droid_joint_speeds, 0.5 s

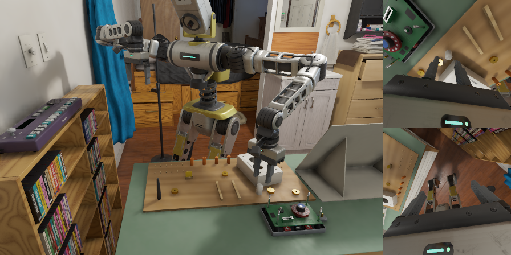R joints 110 41 -85 123 -67 96 -96, 320 -119 327, 0 0 -100, 0 -100 0, 110. L joints 62 92 -86 102 -94 66 -1, 320 489 83, 0 0 -100, -20 -98 0, 38. Torso joints 419. Base. Camera 1013 748 569, -71 -58 -40, -63 78 0

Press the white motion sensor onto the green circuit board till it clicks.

[0.00, 0.00, 0.00, 0.00, 0.00, 0.00, 0.00, 0.00, -0.02, -0.01, -0.02, 0.04, -0.04, -0.04, 0.14, 0.66, 0.000, 0.000, 0.000, 0.000]
